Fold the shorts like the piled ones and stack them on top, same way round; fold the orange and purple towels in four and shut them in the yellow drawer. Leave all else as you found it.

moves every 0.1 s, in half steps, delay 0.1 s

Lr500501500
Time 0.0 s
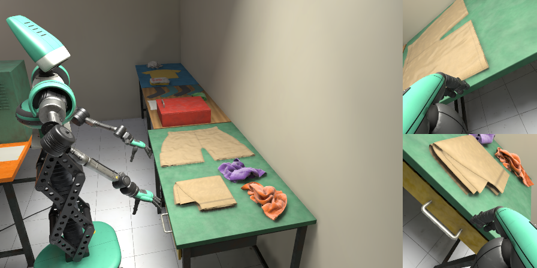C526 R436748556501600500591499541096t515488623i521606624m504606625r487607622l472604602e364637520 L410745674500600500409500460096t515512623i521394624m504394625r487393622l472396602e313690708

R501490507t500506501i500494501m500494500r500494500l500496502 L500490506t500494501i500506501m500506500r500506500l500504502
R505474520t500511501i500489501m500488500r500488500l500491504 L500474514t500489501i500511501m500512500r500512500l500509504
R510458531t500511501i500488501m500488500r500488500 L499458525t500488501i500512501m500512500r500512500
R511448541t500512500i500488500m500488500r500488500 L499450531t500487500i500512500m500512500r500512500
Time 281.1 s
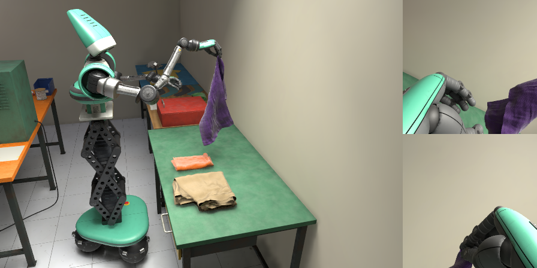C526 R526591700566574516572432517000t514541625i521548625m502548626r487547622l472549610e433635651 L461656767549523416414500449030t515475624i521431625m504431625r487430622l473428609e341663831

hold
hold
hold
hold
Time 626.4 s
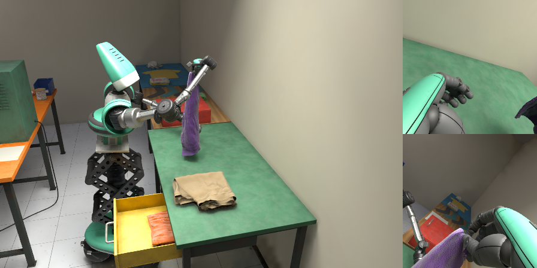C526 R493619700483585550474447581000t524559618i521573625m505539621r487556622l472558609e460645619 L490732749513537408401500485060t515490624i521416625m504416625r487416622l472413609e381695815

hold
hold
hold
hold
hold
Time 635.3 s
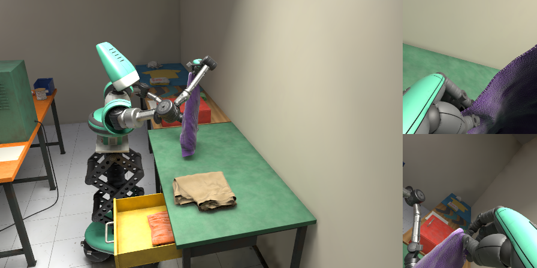C526 R492619698483585550474447581000t524559618i521573625m505539621r487556622l472558609e460645618 L489721731516538409402500483000t515461625i521447626m501450625r487453622l472451609e389680817

R496500490 L476470553500498500500
R495500489 L474468552500498500500
R492502488 L472466549503498500500e450474514
R491502487503500500500 L470464547503496500500e449468513
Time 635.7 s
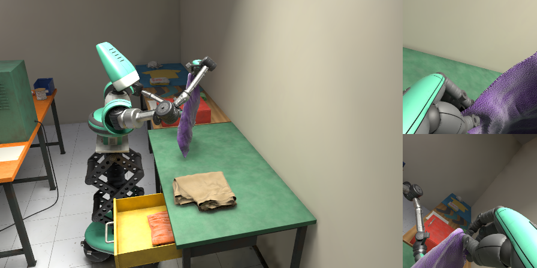C526 R492620696483585550474447581000t524559618i521573625m505539621r487556622l472558609e459646616 L484715743518538409402500481000t515461625i521447626m501450625r487453622l472451609e377677821

R489502486 L469462546e447474508
R488502484 L469462546501498501500
R486504485 L467462544501498501500
R486506485e500518486 L466462543501498501500
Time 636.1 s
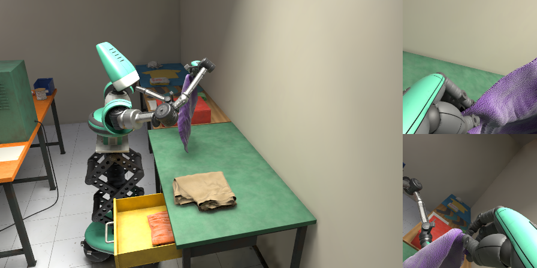C526 R489620693483584551474446580000t524559618i521573625m505539621r487556622l472558609e458648611 L477707753520540411402500478000t515461625i521447626m501450625r487453622l472451609e365671822

R485508484501500501500 L466462543503498500500
R483510485 L466462543503498500500
R479516484 L462460541503498500500
R478524482501498501500 L458458540504498502500
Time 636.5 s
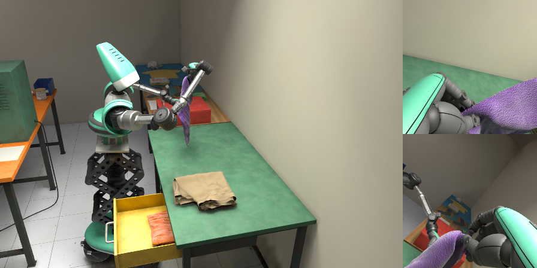C526 R486623690483584552474445580000t524559618i521573625m505539621r487556622l472558609e457653607 L470699762522542412403500476000t515461625i521447626m502450625r487453622l472451609e353666821

R476530484 L455458537504498502500
R476536484 L455462537506498500500
R474540484501500501500 L457464533506498500500
R472540485 L458468528506498503500
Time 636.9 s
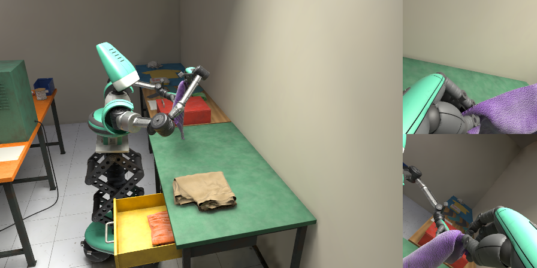C526 R481630687482583552474445579000t524559618i521573625m505539621r487556622l472558609e453659599 L460691771523546414403500474000t515461625i521447626m502450625r487453622l472451609e340661817

R472544485 L458472526506498503500
R472548485e465522456 L460476524507498502500
R469552485503500500500 L461478520507498502500
R469556485 L461478520507498502500
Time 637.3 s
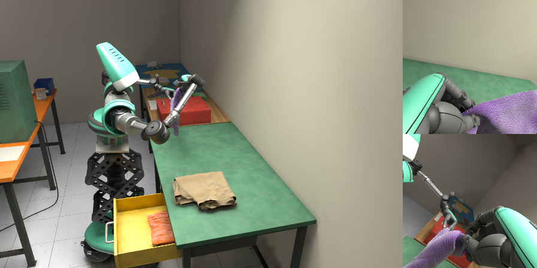C526 R474641683482583554474443578000t524559618i521573625m505539621r487556622l472558609e446664590 L450685777525551417404500472000t515461625i521447626m502450625r487453622l472451609e330657812

R469560485 L461480517507500502500
R469562485 L464484514506500503500
R469560488501500501500 L467490512506498503500
R469558488 L469494507507498502500
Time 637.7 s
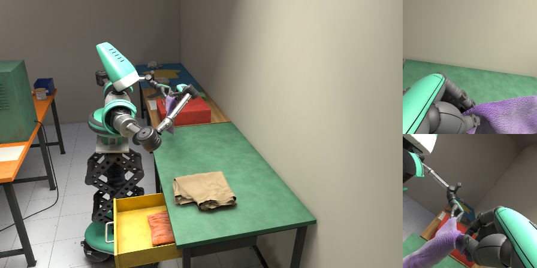C526 R468653680482582554474443578000t524559618i521573625m505539621r487556622l472558609e436668582 L443682780525554420404500470000t515461625i521447626m502450625r487453622l472451609e323656806

R471558486 L469496505507498502500
R472558488 L470498503
R472558491 L472500502504500502500
R471558492 L472500502504500502500
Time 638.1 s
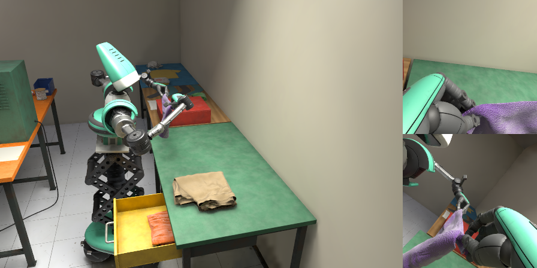C526 R462666678482582555474442578000t524559617i521573625m505539621r487556622l472558609e426667576 L437681781525558422405500469000t515461625i521447626m502450625r487453622l472451609e317655801

R471558492 L473498501504500502500e477508478
R472556493 L473498498504500502500e478512479
R477546496 L480498497504500502500e483512485
R484530498 L487500498e489512491
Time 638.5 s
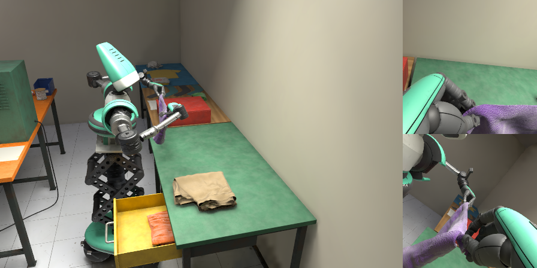C526 R456678677482582555474442578000t524559617i521573625m505539621r487556622l472558609e418664572 L431681781525561425405500469000t515461625i521447626m502450625r487453622l472451609e312657796

R493516498 L494500500501500501500e496508496
hold
hold
hold
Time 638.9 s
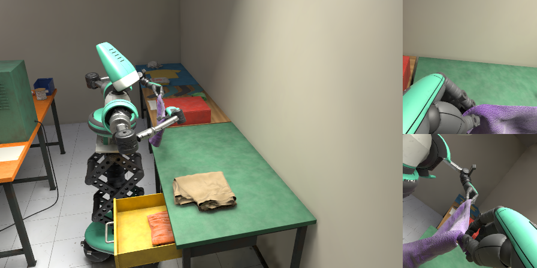C526 R455681676482582554474443578000t524559617i521573625m505539621r487556622l472558609e417664572 L430682780525562425405500469000t515461625i521447626m502450625r487453622l472451609e311658796

hold
hold
hold
hold
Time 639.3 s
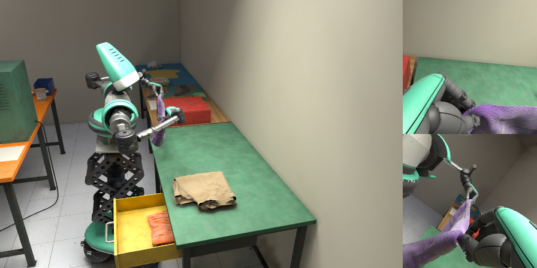C526 R455681676482582554474443578000t524559617i521573625m505539621r487556622l472558609e417664572 L430681780525562425405500469000t515461625i521447626m502450625r487453622l472451609e311658796

hold
hold
hold
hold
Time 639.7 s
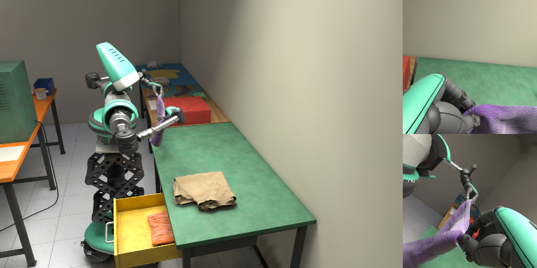C526 R455681676482582554474443578000t524559617i521573625m505539621r487556622l472558609e417664572 L430681780525562425405500469000t515461625i521447626m502450625r487453622l472451609e311658796

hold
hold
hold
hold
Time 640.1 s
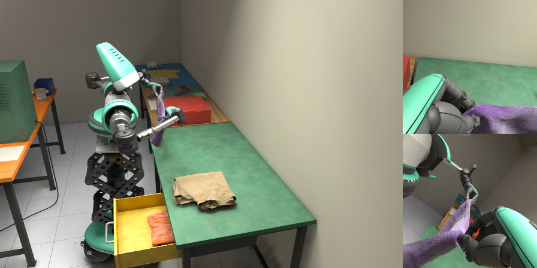C526 R455681676482582554474443578000t524559617i521573625m505539621r487556622l472558609e417664572 L430681780525562425405500469000t515461625i521447626m502450625r487453622l472451609e311658796

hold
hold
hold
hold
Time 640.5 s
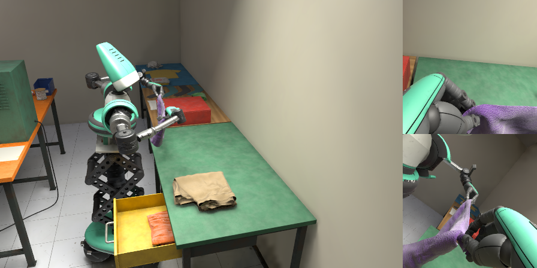C526 R455681676482582554474443578000t524559617i521573625m505539621r487556622l472558609e417664572 L430681780525562425405500469000t515461625i521447626m502450625r487453622l472451609e311658796

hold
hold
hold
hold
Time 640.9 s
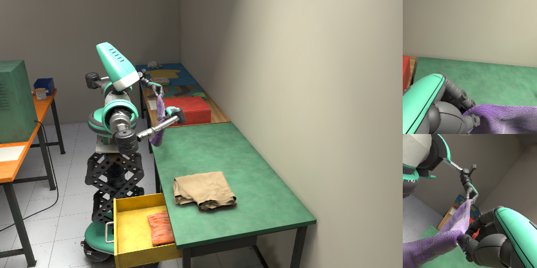C526 R455681676482582554474443578000t524559617i521573625m505539621r487556622l472558609e417664572 L430681780525562425405500469000t515461625i521447626m502450625r487453622l472451609e311658796

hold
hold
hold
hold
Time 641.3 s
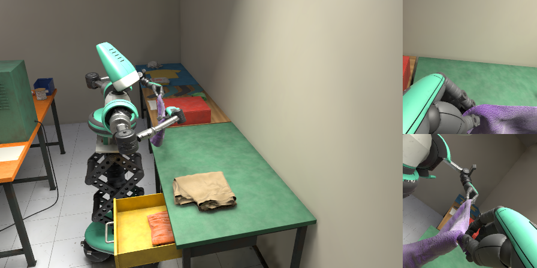C526 R455681676482582554474443578000t524559617i521573625m505539621r487556622l472558609e417664572 L430681780525562425405500469000t515461625i521447626m502450625r487453622l472451609e311658796

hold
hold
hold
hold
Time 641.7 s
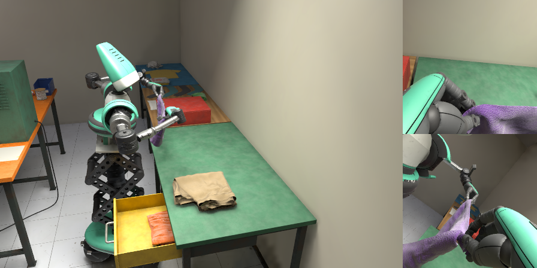C526 R455681676482582554474443578000t524559617i521573625m505539621r487556622l472558609e417664572 L430681780525562425405500469000t515461625i521447626m502450625r487453622l472451609e311658796

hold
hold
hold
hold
